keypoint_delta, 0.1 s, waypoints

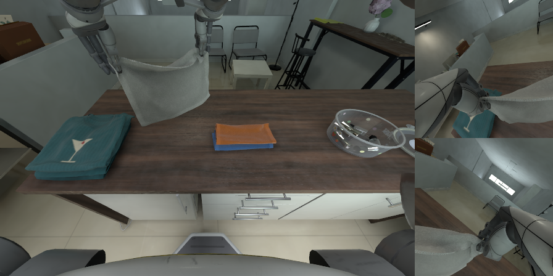R -23 167 572, -8 98 19, -16 -20 97, 0, tips 16 36 133, 26 52 135, 7 52 136, -11 51 132. L -267 168 423, 0 100 7, 72 5 -69, 0, tips 18 -44 134, 27 -54 136, 5 -51 134, -11 -51 131. Base. Head 0 49. Camera 1379, 0 75 66, 100 0 0

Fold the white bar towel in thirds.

R501500500499500500500500501t504538481i492478488m499488493r500501500 L499500500502499501502499501t506459476i491525487m500511494r500500500 B500500500 E504498
